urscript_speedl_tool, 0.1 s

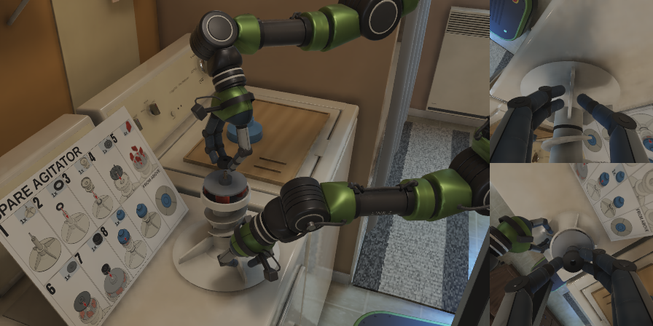R -30 525 795, -11 99 -8, -67 -1 74, 23, tips 0 -20 145, 12 20 146, -12 21 146. L 4 721 716, -18 89 42, -92 0 -39, 17, tips 0 17 144, 12 -17 146, -12 -17 146. Base. Camera 776, 1 56 83, 100 -1 0

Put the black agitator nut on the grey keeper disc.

speedl(in_tool([0.001, 0.000, 0.016, 0.00, 0.00, 0.00]), a=5) # right
rq_move(239) # right
set_thumb([0.000, 0.000, 0.000]) # right
set_index([0.000, 0.000, 0.000]) # right
set_middle([0.000, 0.000, 0.000]) # right
speedl(in_tool([0.004, 0.002, 0.024, 0.00, 0.00, 0.00]), a=5) # left
rq_move(246) # left
set_thumb([0.000, -0.083, -0.022]) # left
set_index([0.000, 0.064, -0.019]) # left
set_middle([0.000, 0.064, -0.019]) # left
set_base([0.000, 0.000, 0.00])
